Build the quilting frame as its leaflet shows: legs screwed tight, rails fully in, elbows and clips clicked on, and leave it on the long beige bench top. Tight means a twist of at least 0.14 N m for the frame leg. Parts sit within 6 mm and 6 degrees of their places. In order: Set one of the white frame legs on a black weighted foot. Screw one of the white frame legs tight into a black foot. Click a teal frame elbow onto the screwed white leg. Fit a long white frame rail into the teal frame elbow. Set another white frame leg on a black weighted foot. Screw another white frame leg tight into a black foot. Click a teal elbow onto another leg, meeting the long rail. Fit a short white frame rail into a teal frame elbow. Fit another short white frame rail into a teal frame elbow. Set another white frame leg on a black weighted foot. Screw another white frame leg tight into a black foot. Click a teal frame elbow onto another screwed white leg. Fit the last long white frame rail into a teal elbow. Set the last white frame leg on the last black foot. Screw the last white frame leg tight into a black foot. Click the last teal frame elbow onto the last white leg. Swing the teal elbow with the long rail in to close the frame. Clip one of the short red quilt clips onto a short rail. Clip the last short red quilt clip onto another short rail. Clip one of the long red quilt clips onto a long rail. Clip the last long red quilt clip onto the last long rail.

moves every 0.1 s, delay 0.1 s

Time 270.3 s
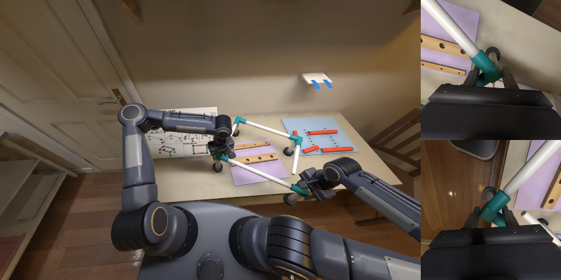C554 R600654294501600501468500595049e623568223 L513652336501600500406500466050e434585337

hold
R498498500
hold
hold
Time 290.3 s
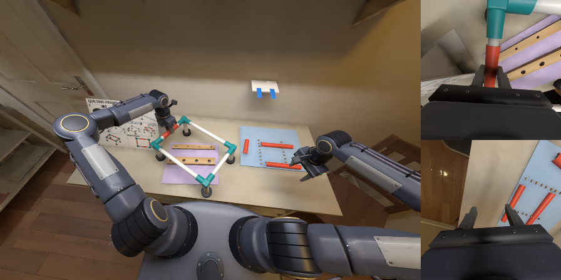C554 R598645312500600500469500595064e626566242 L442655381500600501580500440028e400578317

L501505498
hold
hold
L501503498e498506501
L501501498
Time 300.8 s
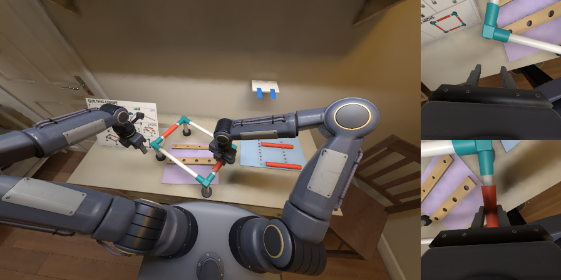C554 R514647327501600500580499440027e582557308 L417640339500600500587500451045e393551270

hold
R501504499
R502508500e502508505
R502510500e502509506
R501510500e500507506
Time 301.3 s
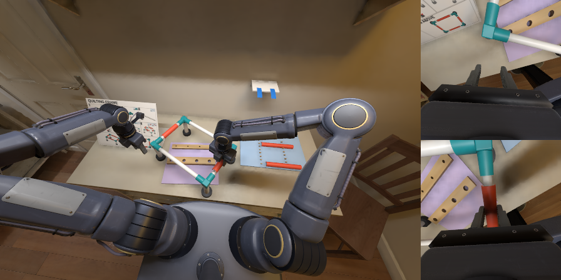C554 R514650327501600500580499440027e582558309 L418639339500600500587500451045e393550270

R501510499e498504505
R500509499
R500507499
R501506499
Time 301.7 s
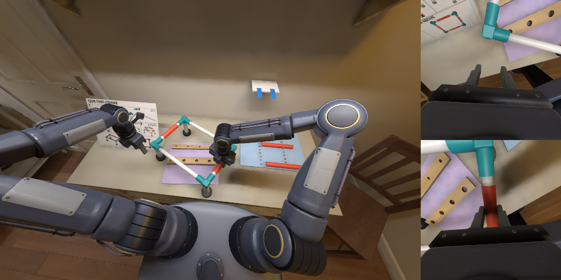C554 R514654327501600500580499440027e582561311 L417640339500600500587500451045e393551270

R501506499
R501505499
R501506499
R501506498
hold
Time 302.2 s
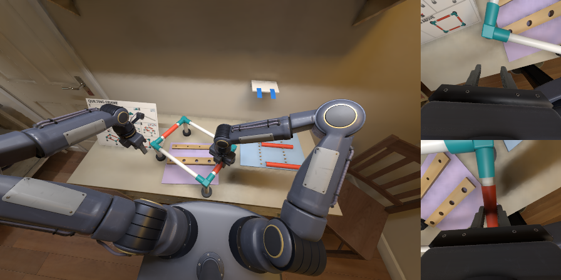C554 R514655327501600500580499440027e581561312 L417640339500600500587500451045e392551271

hold
R501504498
R501501498
R501499498
R500498498
hold
R501498499
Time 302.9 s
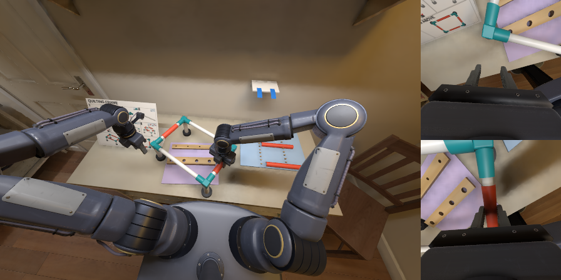C554 R514655327501600500580499440027e582561311 L417640339500600500587500451045e393551270

R501498499
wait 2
R501499499
R501500499500500501517
hold
R501500499
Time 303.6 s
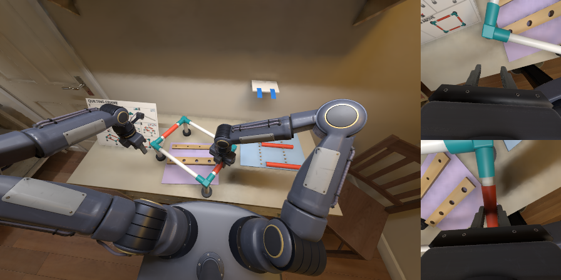C554 R514655327500600500580500440027e582561311 L417640339500600500587500451045e393551270

hold
hold
hold
R501498499
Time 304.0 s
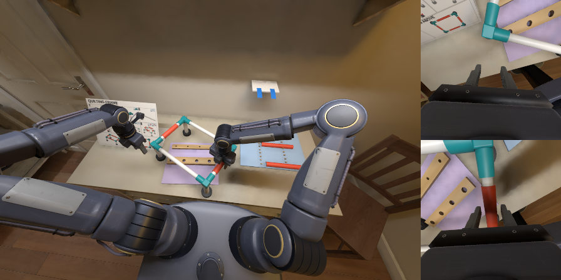C554 R514655327500600500580500440044e582561311 L417640339500600500587500451045e392551270

R501491499
R502483500500499500500
R508479503500495500500
R517481507500491500500e516498489
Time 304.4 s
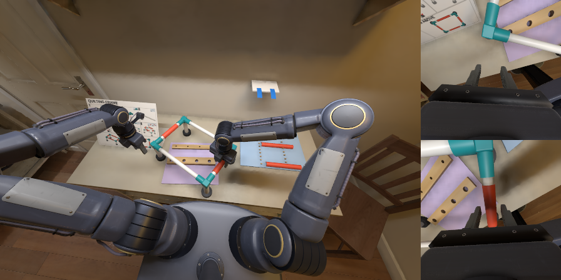C554 R515650327500600500581500441044e583559309 L417640339500600500587500451045e393551270

R525489511500486500500e522503490
R531496515500483500500e524506491
R533499516500482500500e523507491
R534500516500481500500e523508490
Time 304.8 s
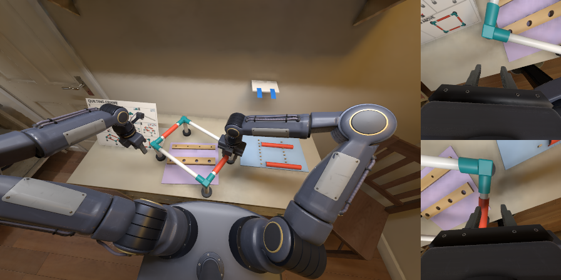C554 R525646333500600500592500460044e591559304 L417640339500600500587500451045e392551270

R533500515500481500500e521508490
R533500515500482500500e519508491
R534500516500481500500e519509491
R533500516501481500500e518510491
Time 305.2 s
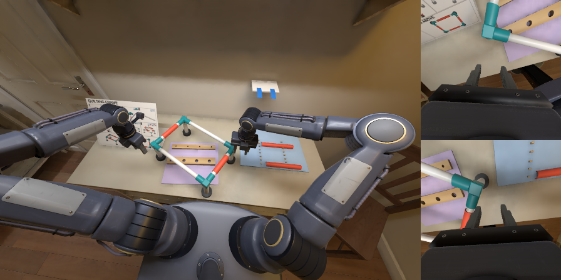C554 R540646340500600499599500487044e601562300 L417640339500600500587500451045e392551270

R533500516501481499500
R533499516500481499500
R533499516500481500500
R533500516500482500500
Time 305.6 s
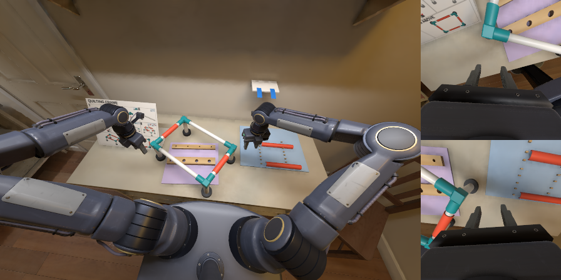C554 R554646347500600499599500515044e608566296 L417639339500600500587500451045e392551270

R534500516500481500500e513512495
R533500516500481500500e512513496
R532500516501481500500e510512497
R532499516501482500500e508511498
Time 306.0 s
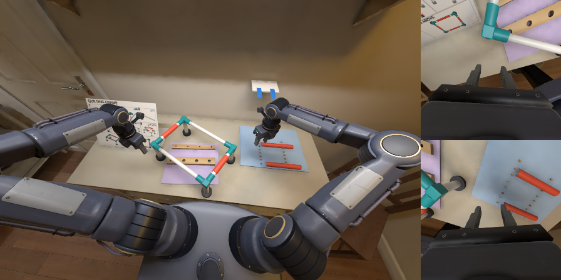C554 R568646355500600499591500542044e613571293 L417639339500600500587500451045e392551270

R533499516500482500500e507511499
R533500515500482499500e506512500
R532500515501481499500
R531500515501481500500
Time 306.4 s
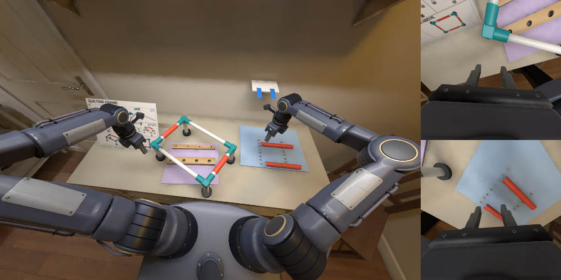C554 R582646362500600500576500565044e616575293 L417639338500600500587500451045e392551270

R531502515500481500500
R530506515500481500500
R527510514501481500500
R524515512501482500500
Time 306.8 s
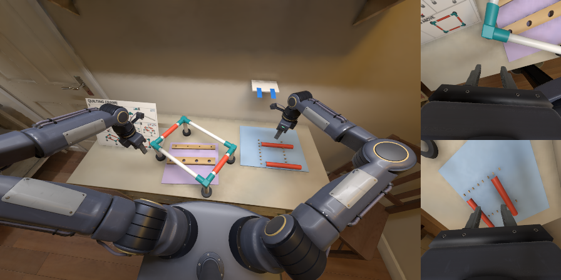C554 R595648369499600500555501584044e618580294 L417639338500600500587500451045e392551270

R522520510500482499500e502521507
R520524509500482499500
R518528508500481500500
R517529508501482500500
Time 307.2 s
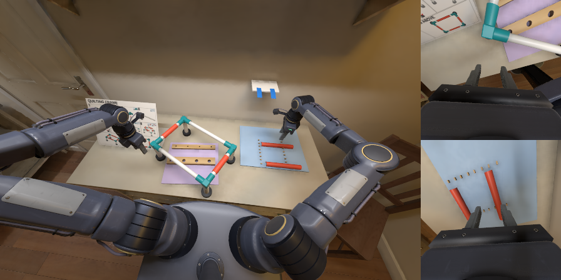C554 R604658374500600499530501595044e618589297 L417639338500600500587500451045e392551270

R514529506501486500500
R509526504500490499500
R504521502500494499500
R501517500
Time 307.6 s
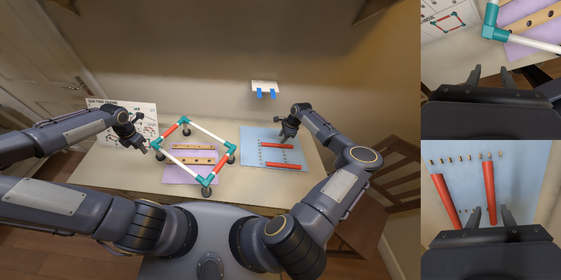C554 R609670376500600499511501599044e618596300 L417639338500600500587500451045e392551270

R500509499501500500500e502510499
Re502506498
hold
hold
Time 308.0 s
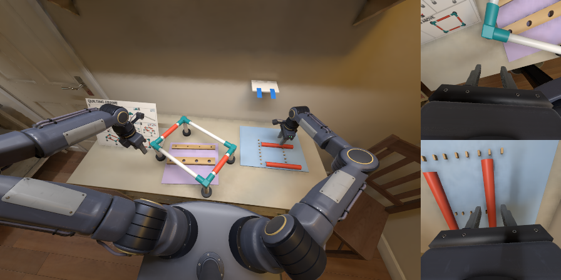C554 R610674376500600500510500600044e618600300 L417640338500600500587500451045e392551270

hold
hold
R499507499500501500500
R498516498
R498522498
